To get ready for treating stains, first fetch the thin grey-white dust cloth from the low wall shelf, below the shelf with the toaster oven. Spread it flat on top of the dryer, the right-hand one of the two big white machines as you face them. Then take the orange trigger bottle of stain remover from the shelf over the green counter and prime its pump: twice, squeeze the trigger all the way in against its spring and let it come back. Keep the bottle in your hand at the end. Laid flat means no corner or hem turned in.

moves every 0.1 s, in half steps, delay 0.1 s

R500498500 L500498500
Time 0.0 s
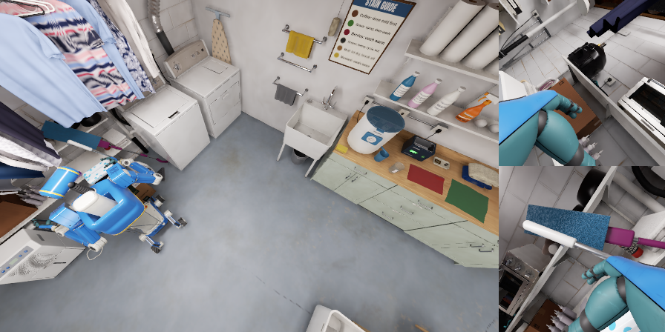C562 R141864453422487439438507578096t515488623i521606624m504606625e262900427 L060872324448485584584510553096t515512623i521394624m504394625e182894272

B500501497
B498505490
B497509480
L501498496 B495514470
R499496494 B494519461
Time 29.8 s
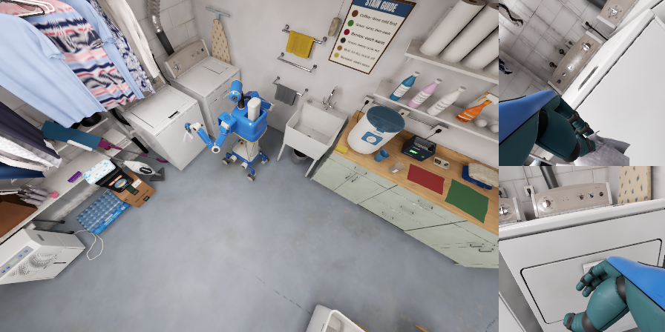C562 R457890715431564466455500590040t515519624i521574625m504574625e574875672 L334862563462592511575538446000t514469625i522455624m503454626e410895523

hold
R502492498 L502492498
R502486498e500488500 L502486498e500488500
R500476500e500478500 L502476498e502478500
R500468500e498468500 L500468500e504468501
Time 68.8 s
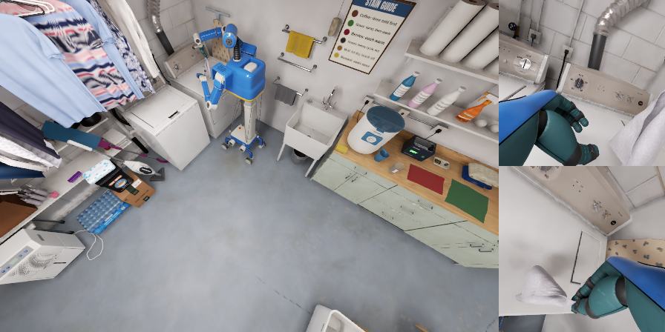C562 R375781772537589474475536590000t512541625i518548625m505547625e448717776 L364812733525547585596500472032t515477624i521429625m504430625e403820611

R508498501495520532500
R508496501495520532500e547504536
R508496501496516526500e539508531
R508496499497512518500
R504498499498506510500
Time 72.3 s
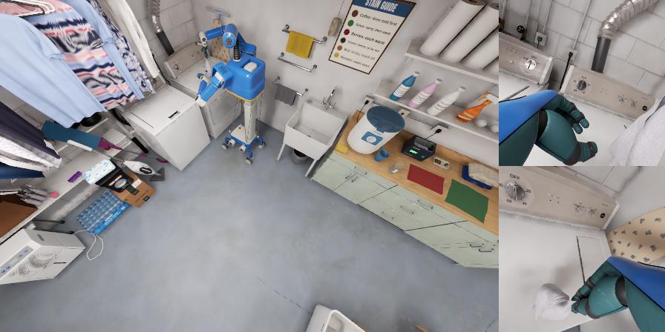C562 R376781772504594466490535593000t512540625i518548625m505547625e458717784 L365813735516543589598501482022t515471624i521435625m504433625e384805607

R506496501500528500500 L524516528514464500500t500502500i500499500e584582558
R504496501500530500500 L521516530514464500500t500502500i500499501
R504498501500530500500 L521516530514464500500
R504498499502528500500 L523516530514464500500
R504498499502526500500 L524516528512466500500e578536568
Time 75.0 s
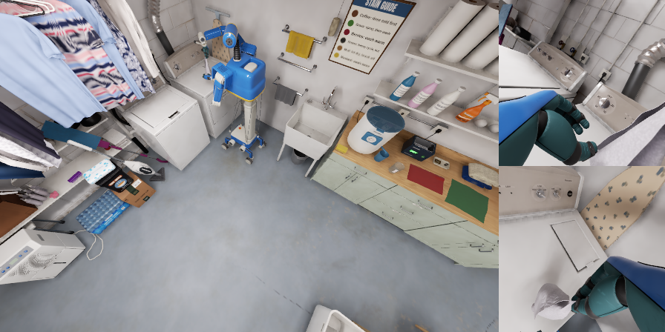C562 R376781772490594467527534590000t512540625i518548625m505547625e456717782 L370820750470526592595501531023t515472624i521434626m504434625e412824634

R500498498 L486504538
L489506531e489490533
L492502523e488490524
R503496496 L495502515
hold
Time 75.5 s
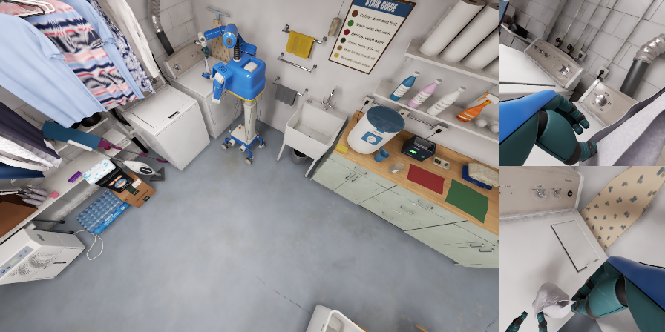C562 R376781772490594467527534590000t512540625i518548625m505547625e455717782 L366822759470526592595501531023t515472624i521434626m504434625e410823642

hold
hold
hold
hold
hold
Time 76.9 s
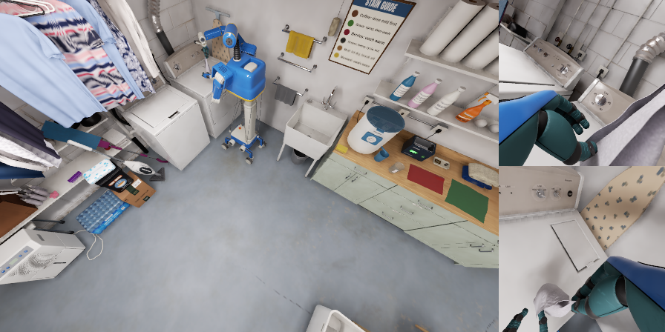C562 R376781772490594467527534590000t512540625i518548625m505547625e455717782 L366823760470526592595500531019t515470624i521437626m504436625e410822643

Lt500496500i500507499m500505500
Lt500497500m500505500
Lt500496500i500504500m500505500
Lt500496500i500504500m500505500
Lt500496500i500504500m500505500
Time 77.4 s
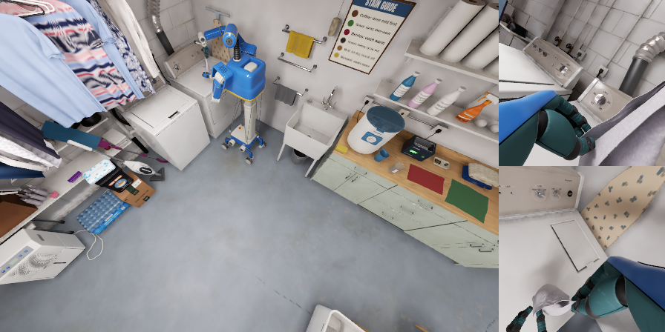C562 R376781772490594467527534590000t512540625i518548625m505547625e455717782 L366823761470526592595500531005t515464624i521445625m505443625e410822643

Lt500496500i500504500m500505500
Lt500496500i500504500m500505500
Lt500495500i500505499m500505500
Lt500494500i500506499m500505500
Lt500493500
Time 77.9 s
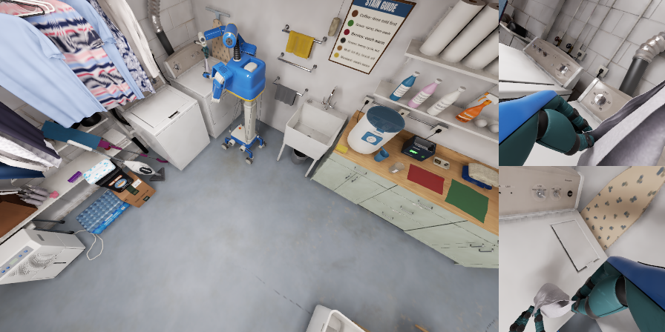C562 R376781772490594467527534590000t512540625i518548625m505547625e455717782 L366823761470526592595500531000t515462625i521448626m504450626e410822643

Lt500492497m500502498
Lt501483494i498510496m500505497
Lt502476490i498515494m500507496
Lt503474490i498515493m500508496
hold
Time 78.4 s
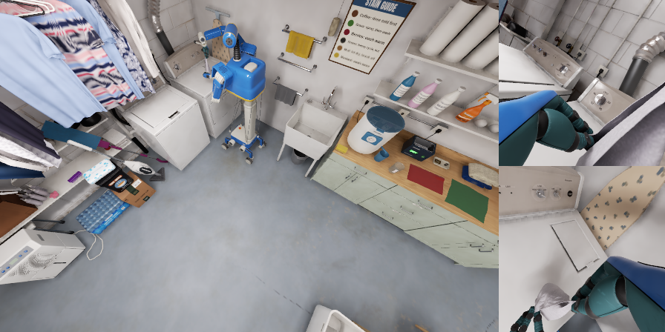C562 R376781772490594467527534590000t512540625i518548625m505547625e455717782 L366823761470526592595500531000t513461625i519450625m504453625e410822643

hold
Lm502506497
hold
hold
hold
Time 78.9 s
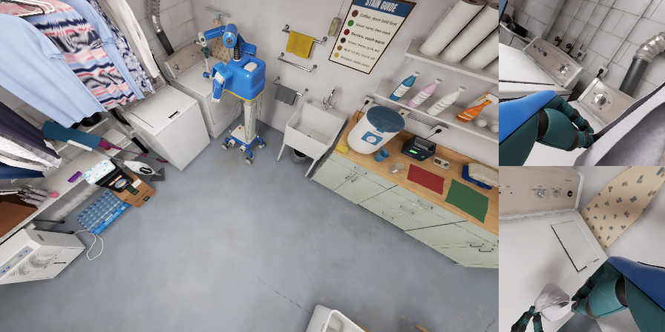C562 R376781772490594467527534590000t512540625i518548625m505547625e455717782 L366823761470526592595500531000t515460625i522450626m503454625e410822643

hold
hold
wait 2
R507500497502494502500 L499492492494504501500
R513504496503486505500 L501488484488510502500
R519508497505476509500 L500482474479516505500
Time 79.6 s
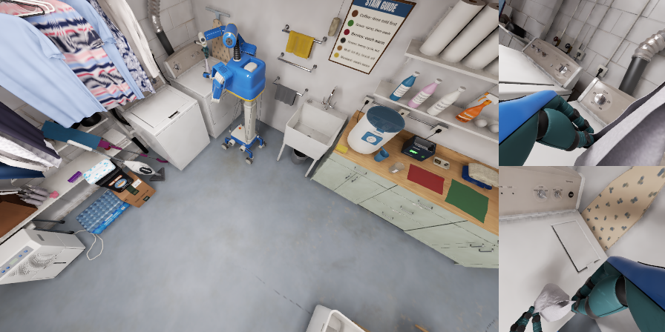C562 R377781772490594467523534591000t512540625i518548625m505547625e457717783 L366822760472529592596502528000t515460625i522450626m503454625e409822641

R523510496506470511500 L502480466473520506500
R527512496506466513500 L502476464470522507500
R527512494506466513500 L502476464468524507500e438474459
R527512496506466511500 L502478466468524507500e433466463
R527514496508466512500 L502478466468524507500
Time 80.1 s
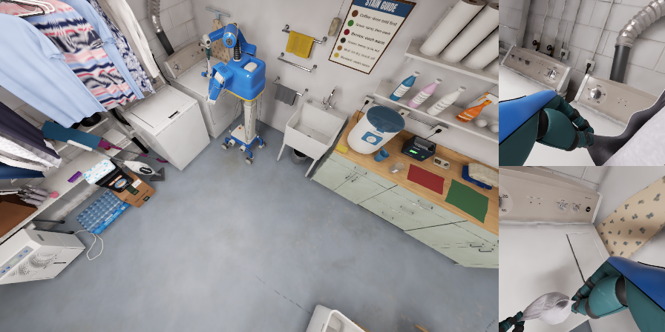C562 R383785772490595470493530595000t512541625i518548625m505547625e468717789 L366818751487551585599512508000t515459625i522450626m503454625e396817631

R525514494508466512500 L503478468469524505500
R526514492506466513500 L503476468469524505500
R525514494506466513500e544506515 L505476468468524507500
R525516494506466511500e542504513 L505474470468524507500
R524518492508466512500 L507474473468526507500
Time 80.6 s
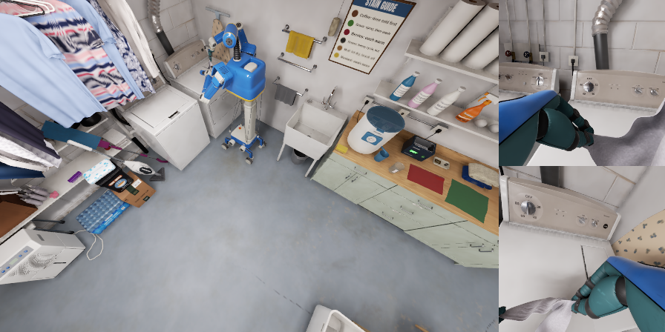C562 R388789771488595472466523591000t512541625i518547624m505547625e477718792 L368815744499570572598516486000t515459625i522450626m503454625e385809626

R524518490506466511500 L507472473469524505500
R522520489506466513500 L509472473469524505500
R522518489506466513500 L510472475468524507500e453440502
R522520487506466511500 L510472477468524507500
R520520487506466511500 L510472477468524507500
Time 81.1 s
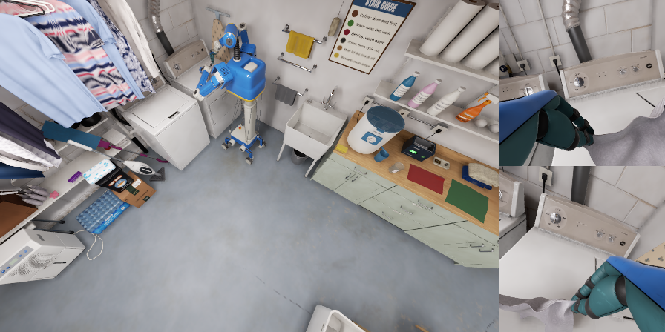C562 R393795769486596474436511576000t512541625i518547624m505547625e490721796 L370809736508588547591514460000t515459625i523450625m503454625e371793624

R520524487506466511500 L512472478469524505500
R520522487508466513500 L512472478468524507500
R525522484508466513500 L516476476468524507500
R532524479506468511500 L525484474471522505500
R541526470503478509500 L536496467479516505500
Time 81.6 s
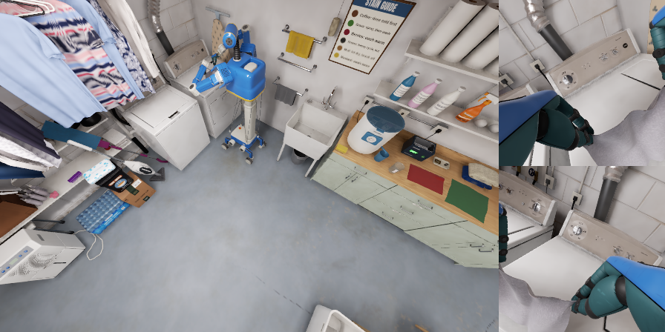C562 R399801766484596476416500555000t512541625i518547624m505547625e499726798 L373804730510597521580505440000t514458625i522450625m503454625e364781628

R551528464501488504500 L547508461488510502500t503478491
R558532457502494502500 L558520455
R562536454e524520502 L563530452e510520477
R560544455e518524503 L560542455
R553552460 L551552460
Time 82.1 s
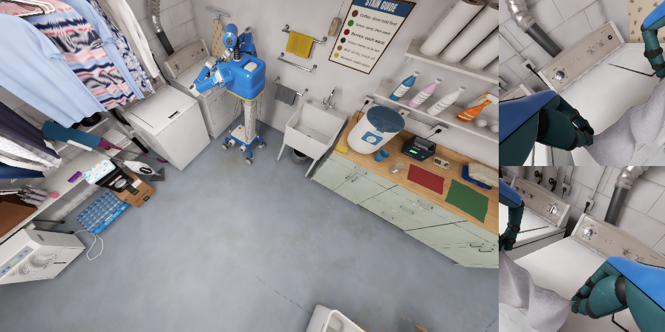C562 R413810756483596476413497549000t512541625i518547624m505547625e506731798 L387810720509598515577502436000t514458625i522450625m503454625e365784624

R539566470 L539564470
R528574478 L528572480
R516572487 L516572488498500500500
R509564493e508576501 L509566493e516518490
R505560495e531606495 L505560495e515520484
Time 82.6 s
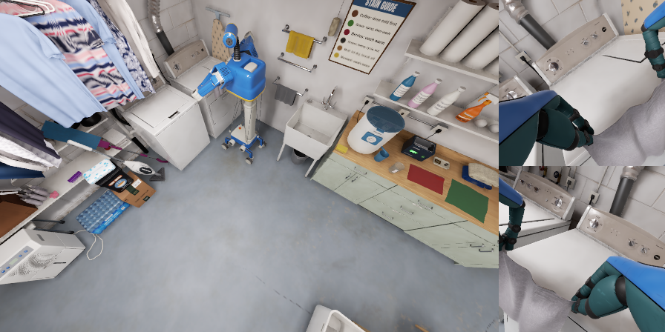C562 R419827751483596476413497549000t512541625i518547624m505547625e506745800 L393827715510599514577502437000t514458625i522450625m503454625e371793618

R505562495e554632483 L505562495e517522481
R507562495e562642468 L507562495
R509564495e567642452 L507562495
R507558497e562630441 L505556495
R504548499e553608440 L503548496
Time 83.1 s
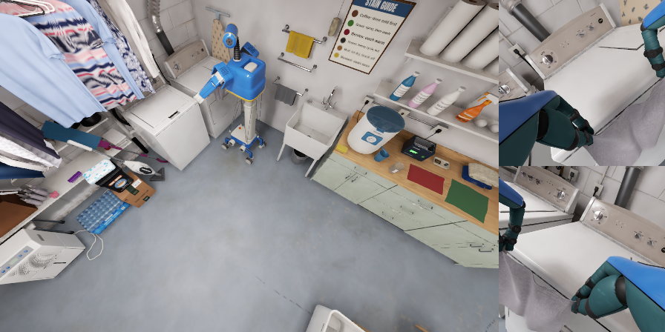C562 R420843751484596476413498549000t512541625i518547624m505547625e520778791 L394843714510599514577501437000t514458625i522450625m503454625e376798614

R504528499e533564459 L503528496
hold
L500498498
hold
hold
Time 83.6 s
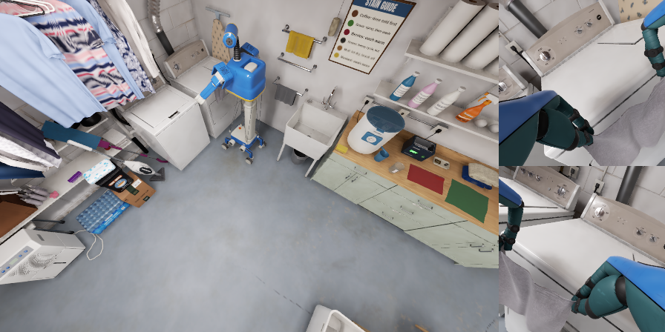C562 R420847751483596476413497549000t512541625i518547624m505547625e525786786 L395847714510599514577501437000t514458625i522450625m503454625e377799614

hold
hold
hold
R500498498
hold
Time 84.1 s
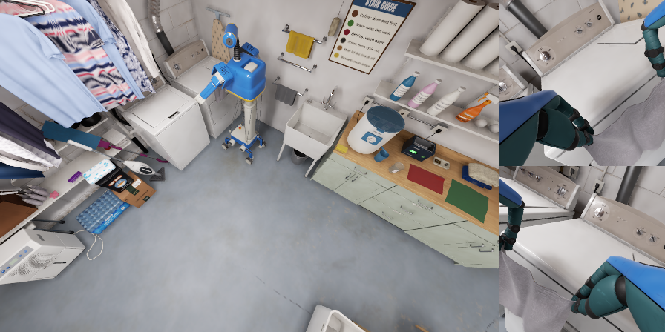C562 R420847751483596476413497549000t512541625i518547624m505547625e525786786 L395847714510599514577501437000t514458625i522450625m503454625e377799614

hold
hold
hold
hold
hold
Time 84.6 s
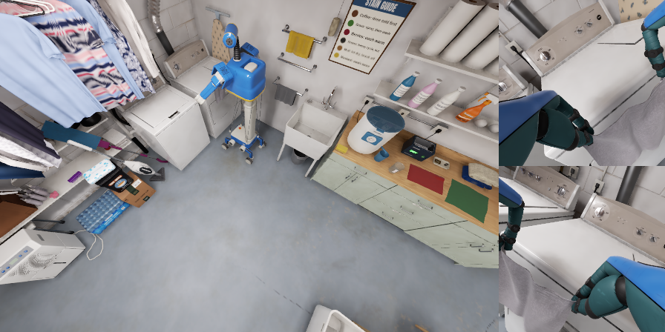C562 R420847751483596476413497549000t512541625i518547624m505547625e524786786 L395847714510599514577501437000t514458625i522450625m503454625e377799614

hold
B502500500
B512500500
B527500500
B539500500
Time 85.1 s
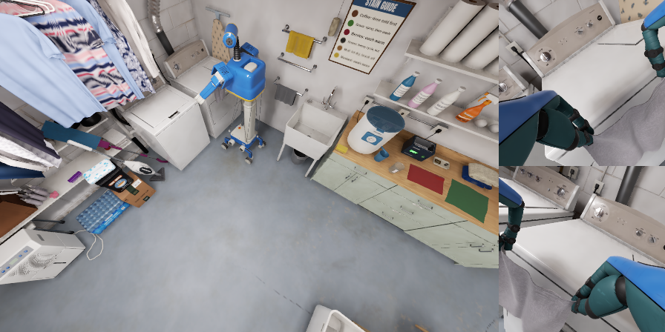C562 R417846753483596476413497549000t512541625i518547624m505547625e520786789 L392846716509599515577502437000t514458625i522450625m503454625e373799617

B542500500
B534500500
B518500500
hold
hold
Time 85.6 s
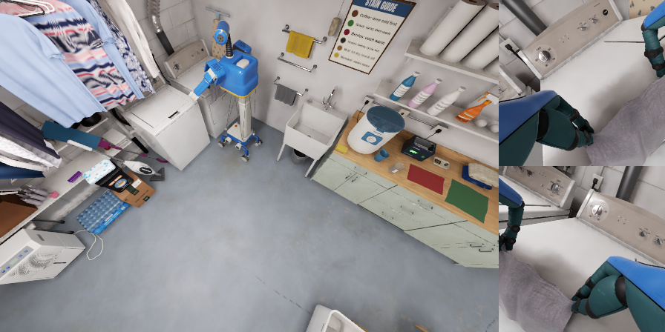C562 R403848763484596475413498549000t512541625i518547624m505547625e509786797 L377847726511599514577501437000t514458625i522450625m503454625e361799624

hold
hold
L489504506500500500500
hold
hold
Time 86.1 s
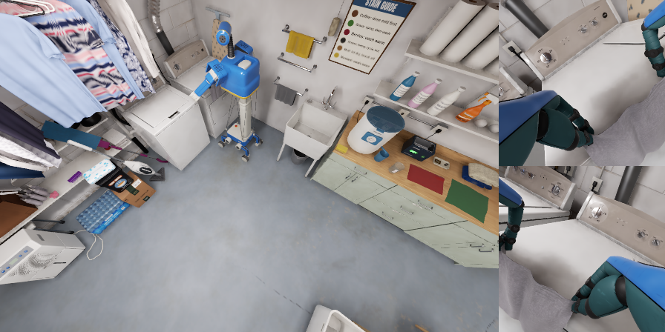C562 R404847762484596476413498549000t512541625i518547624m505547625e509786797 L378847725510599514577502437000t514458625i522450625m503454625e362799624

hold
hold
R491500507 L489502504
R475506518 L473508516
R459512530 L455512525
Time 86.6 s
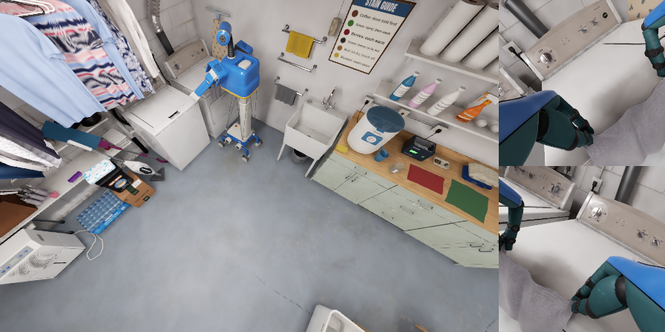C562 R403848763483596476413497549000t512541625i518547624m505547625e507786797 L377847726509599514577502437000t514458625i522450625m503454625e361799625

R451514537 L446514532
R444514541 L440512535
R442510543 L439508538e483486530
R438504542 L436504542e482482534
R434500546 L434502544e484482538
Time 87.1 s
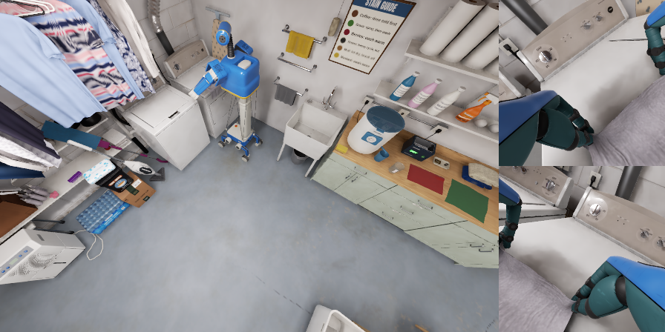C562 R389851773484596476413498549000t512541625i518547624m505547625e496788799 L362851736509599514577502436000t514458625i522450625m503454625e358796631

R431498547 L432498545e486484538
R432498545 L432498545e487484540
R434498546 L434496546e489484545
R432496545 L434498546e490484547
R432498545 L434498546e492484549
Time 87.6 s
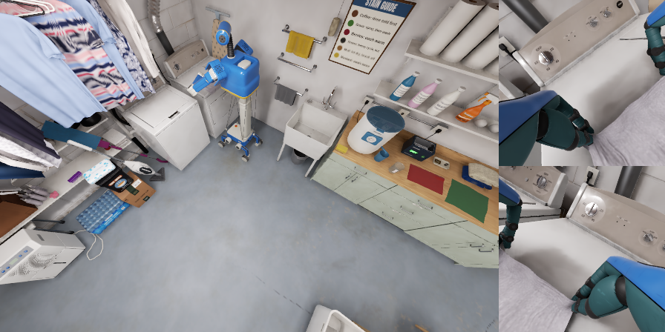C562 R372852785484596476413498549000t512541625i518547624m505547625e481786800 L345851747510599514577502436000t514458625i522450625m503454625e355792641

R432498545 L432498545e493482552
R434498546 L432496545e495482554
R436496544 L434498544e499482557
R441498541 L441498541e501484555
R445500538 L447500536
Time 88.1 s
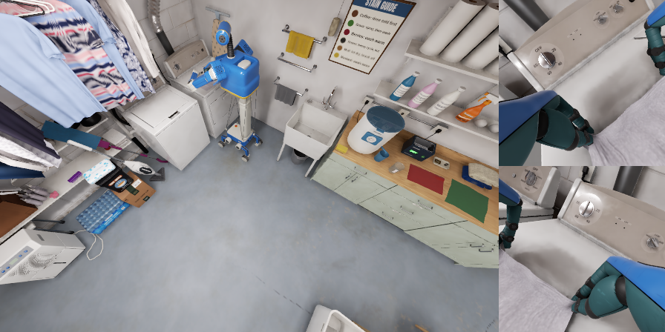C562 R355852797484596476413498549000t512541625i518547624m505547625e465784799 L328851759510599514577502436000t514458625i522451625m503454625e354788654

R455504529 L454502531
R462504524 L461504526
R466504523 L466504523
R468504521 L468504519
R475504516 L473502516
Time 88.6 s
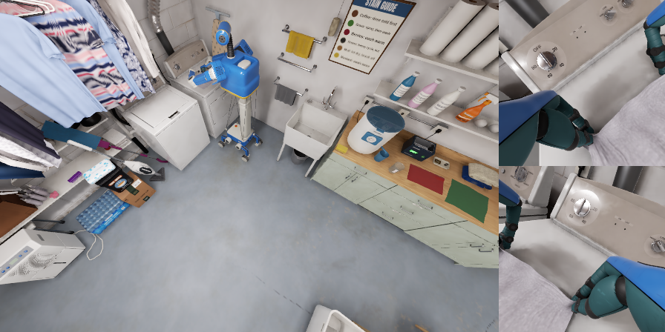C562 R345854804484596476413498549000t512541625i518547624m505547625e453783795 L318853766510599514577502436000t514458625i522451625m503454625e356786665

R482502511 L482502511
R491500507 L491500505
L498496502
hold
hold
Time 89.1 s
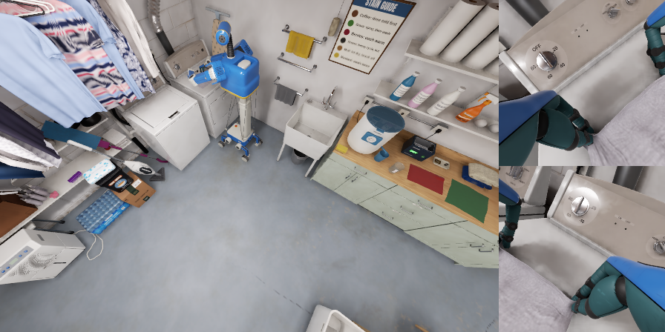C562 R342855806484596476413497549000t512541625i518547624m505547625e449783793 L315854768509598514577502437000t514458625i522451625m503454625e357785669

R503496496
Rt505522491 Li497514494
Rt505513495i502495498m500501499 Lt502487495i498507497m501499499
Rt504496499i502508501m499512501 Lt501504498i499492500m500488500
Rt503484500i501520501m499522502 Lt501516500i500483501m501481501
Rt503483500i501523502m499517501 Lt501519499i499481500m501484500
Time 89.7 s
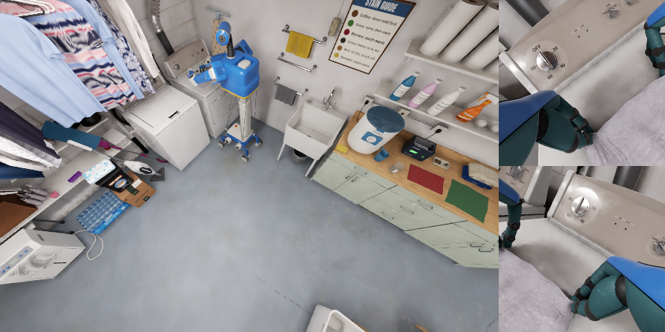C562 R342855806484596476413497549000t513538624i520548625m505554625e450783793 L315854768509599514577502437000t514459624i522447626m503447625e357785669

Rt502486500i501519500m500511500 Lt501515500i499485499m501487500
Rt500495500i501509499m500504499 Lt500506500i499494499
Ri500502499 Lm500497500
Rt500501500
hold
hold
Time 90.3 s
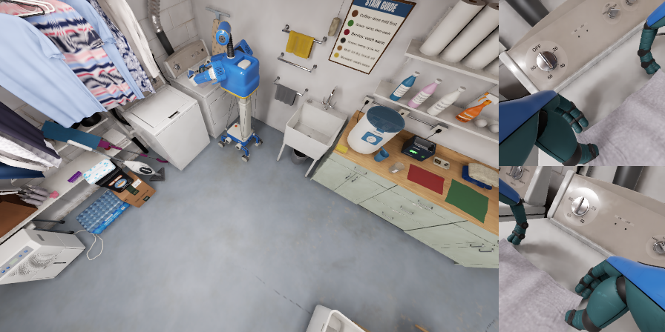C562 R342855806483596476413497549030t515524624i521570625m504569625e450783793 L315854768509599514577502437031t515476624i521430625m504431625e357785669

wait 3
R502494498
R502488502 L499490496
R503480507 L495482493
R506468511 L491472490
R512460514500500502500 L492466485
R529452511495506505500 L502460476502500498500
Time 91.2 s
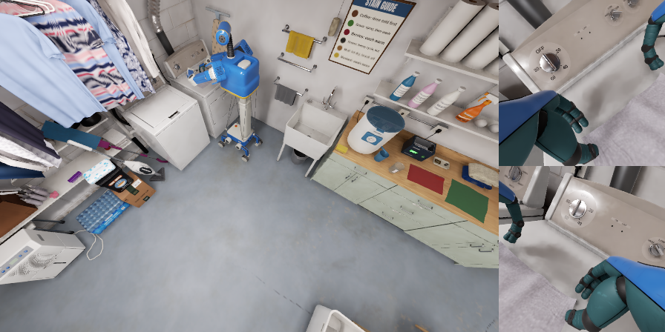C562 R342850808483596476413497549030t515524624i521570625m504569625e451780795 L313850767509599514577502437031t515476624i521430625m504431625e355783666

R548450502488512510500 L514458466505498497500
R572448492483518517500 L532456453507498495500e475494431
R586446484478522521500 L546452445507496495500
R595446479476522522500 L558454435507496493500
R595446477476522522500 L564454432510496491500
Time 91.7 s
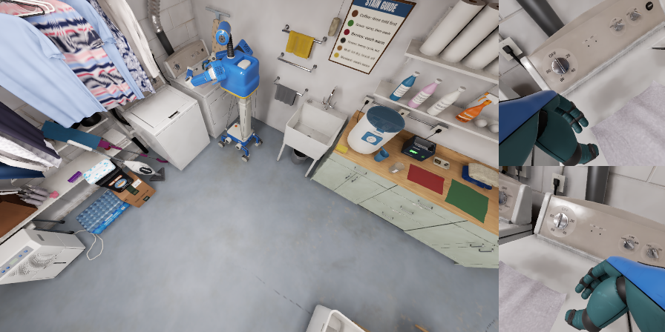C562 R359837807466588466422494563030t515524624i521570625m504569625e476779804 L321839756512597520579503439031t515476624i521430625m504431625e350783648

R595448475476522522500 L564456430510496489500
R595448475476524520500 L564454430510496489500
R593448477476524520500e617510477 L564454432510496491500e499490421
R593448477476524522500e615510468 L566456430510498491500
R595450477476522522500e612506462 L564456432508498491500
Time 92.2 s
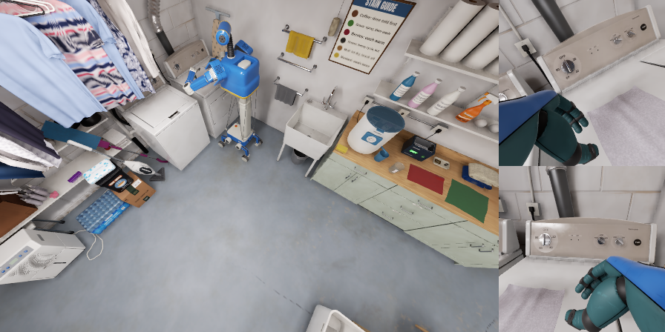C562 R379825802446574460436494577030t515524624i521570625m504569625e501780802 L336830741517594528581502442031t515476624i521430625m504431625e350783630

R591452479476522520500 L559458435508498491500
R576458482481518517500 L549464447507496493500
R555468485486514514500 L537474460505498495500
R530484493 L520486477
L508494491500500498500
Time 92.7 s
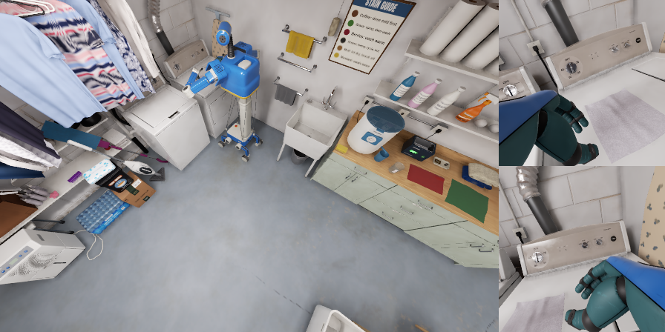C562 R397815798429558459450499586030t515524624i521570625m504569625e527781791 L349821728522592534582501443031t515476624i521430625m504431625e352780613

R498498500
hold
hold
hold
hold
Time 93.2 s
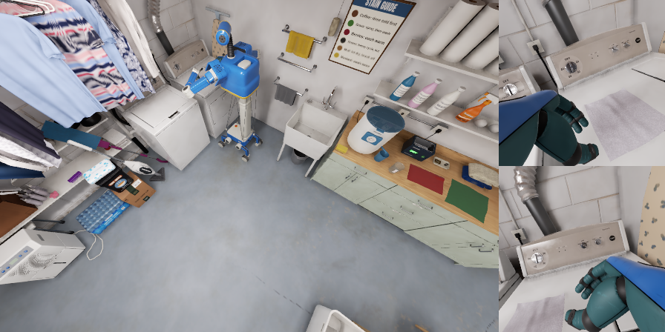C562 R397815798429558459450499586030t515524624i521570625m504569625e527781791 L349821728522591534583501444031t515476624i521430625m504431625e352780613

R501498496
L501498496
hold
hold
R503496496
hold
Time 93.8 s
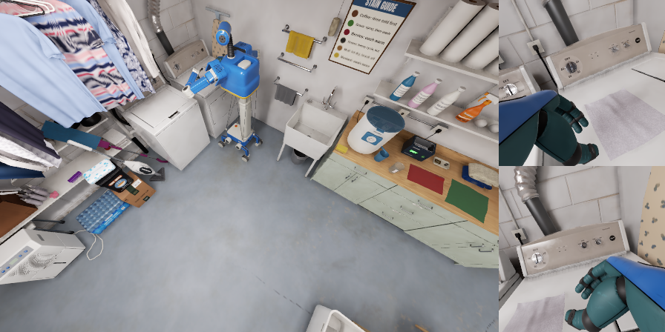C562 R397815798429558459450499586030t515524624i521570625m504569625e527781791 L349821728522591534582501443031t515476624i521430625m504431625e352780613

R503494496498500502500 L500492498504498501500
R503488494497498504500 L500484498508492499500
R504482490497498506500 L499472496516484499500
R506478489497498506500 L499460494522478500500
R506476487495498505500 L499452492528474501500
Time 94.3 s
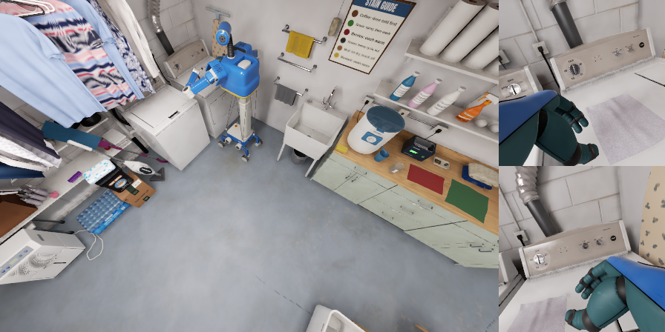C562 R397813797428555457449500586030t515524624i521570625m504569625e528780791 L348818728520588542586504450031t515476624i521430625m504431625e354782610

R506470487495496507500 L499450492530474501500
R507468485494494509500 L497450493531472499500
R509466485492494511500 L497450495529472499500
R509464483492494511500 L499452496529472499500e525536498
R509460483492494511500 L501452494530472501500e526538502
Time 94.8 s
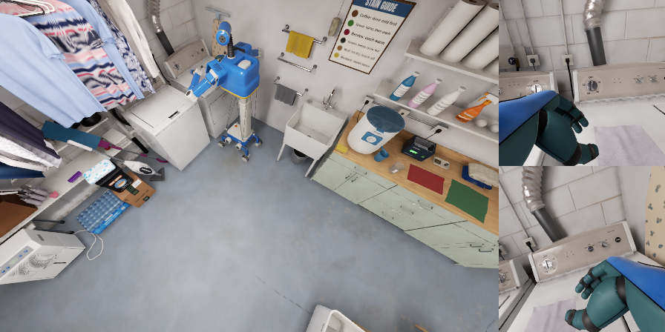C562 R399806793426548452446501584030t515524624i521570625m504569625e531775791 L347805728507575566595514473031t515476624i521430625m504431625e360790607

R509462481492494511500 L501452494530472501500
R509462483492494511500 L503452494530472501500
R507462481492494511500 L503452494530472501500
R507462483492494511500 L505454493530472501500
R507462483492494511500 L507454493528472501500e527544533
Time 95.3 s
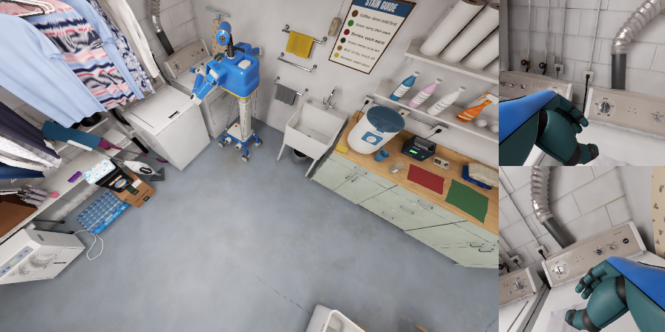C562 R401796789425537445441501581030t515524624i521570625m504569625e533769792 L346793727489556582598518501031t515476624i521430625m504431625e368801611

R509462483492494511500 L511454494526470502500
R509462481492494511500 L511454494526470504500
R509462481492494511500 L513452492526468504500
R507462481492496509500 L515454492524468504500
R507462483494496511500 L516454490524468504500e521528566
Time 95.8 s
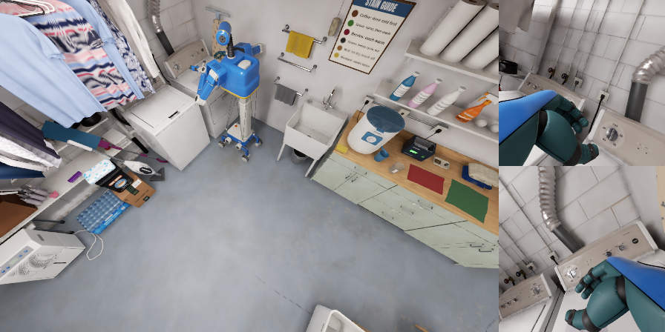C562 R402787785425526439437501578030t515524624i521570625m504569625e536764791 L348781726465536587594517531031t515476624i521430625m504431625e375812624

R507462483494494511500 L516456490524468504500e519522566
R507462481492494511500 L516456490526468504500e519518568
R507462481492494509500 L518456491526468504500e528522574
R507466483492494509500 L518456491525468506500e544526578
R507470485494494509500 L518456491524468504500e558526581
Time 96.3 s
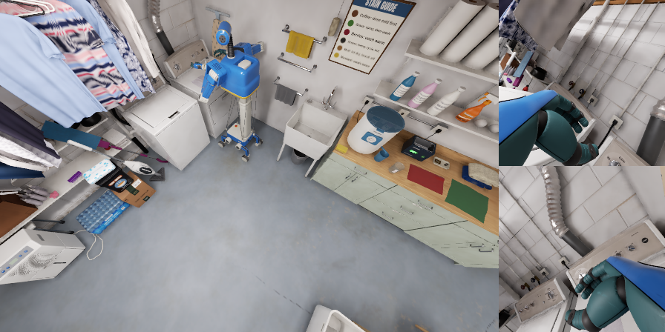C562 R404778781426517435434500575030t515524624i521570625m504569625e537759791 L351770724441516579581510558031t515476624i521430625m504431625e382818641

R506476487495496507500 L515456492524468504500e562522581
R504478487497498506500 L515458492522472504500e551512571
R504480488497498506500 L512466492517476505500
R502482490497498506500 L507478493512484504500
L503488494
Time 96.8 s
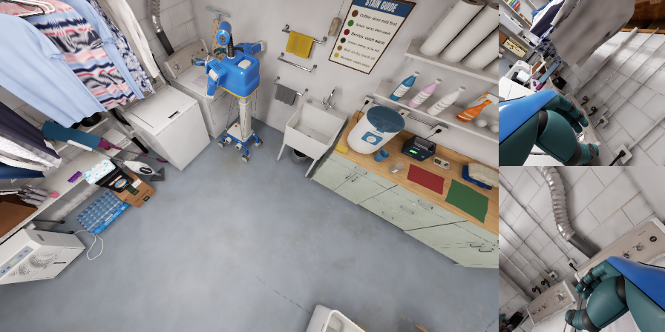C562 R405773779427510432432499573030t515524624i521570625m504569625e538757791 L354760722424501565565501576031t515476624i521430625m504431625e392820657

hold
hold
hold
hold
hold
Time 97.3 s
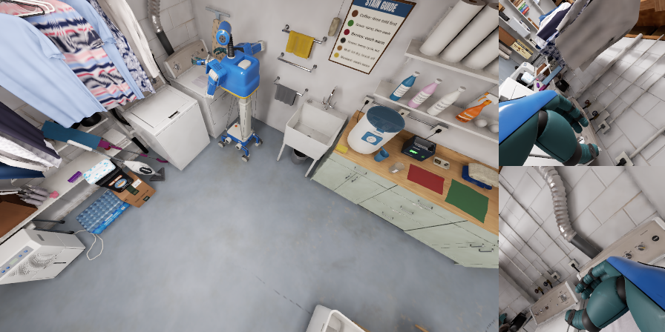C562 R405772778428509432431499573030t515524624i521570625m504569625e538758791 L354759722423500564564501577031t515476624i521430625m504431625e392820657

L498500498
hold
hold
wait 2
B497503499
B493510496
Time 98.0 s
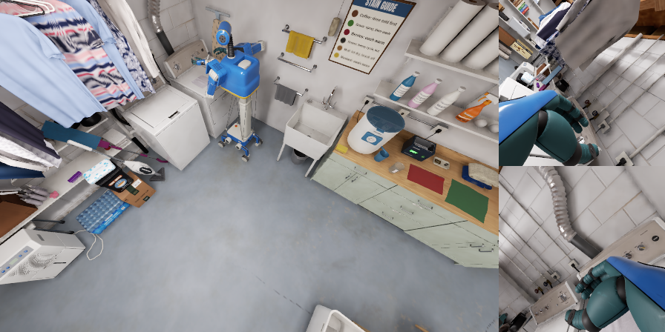C562 R405772779427509432431499573030t515524624i521570625m504569625e538758790 L354760722423500564564501577031t515476624i521430625m504431625e392820656

B488517493
L501496484 B484524491
L499496482502500498500 B480531488
B476538486
B471543484
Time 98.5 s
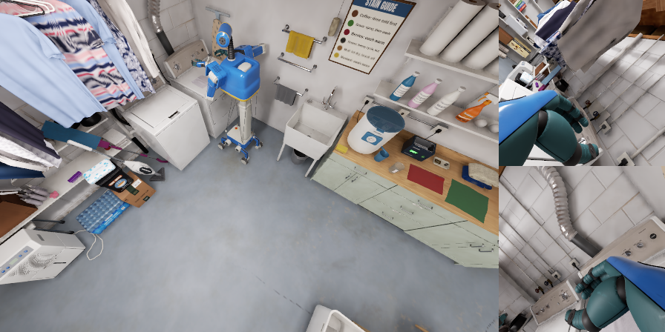C562 R409772765425508434434499575030t515524624i521570625m504569625e542759771 L356759710425500567567500575031t515476624i521430625m504431625e391820642

L497498491 B468547482
B466551480
B464554478
B462557477
B461559477
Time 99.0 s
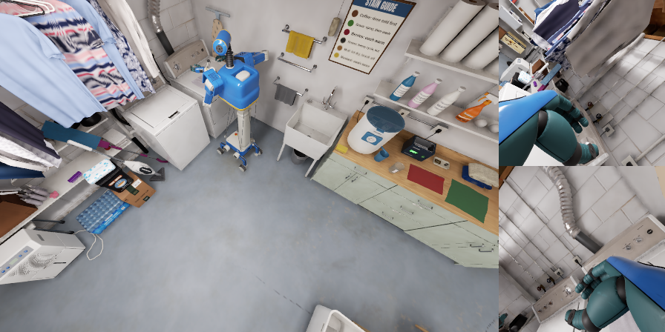C562 R415772735420508440440499580030t515524624i521570625m504569625e548758732 L358759685431500572572500569031t515476624i521430625m504431625e388820615

B461560477
B460561477
B461559477
B462557478
B464555479
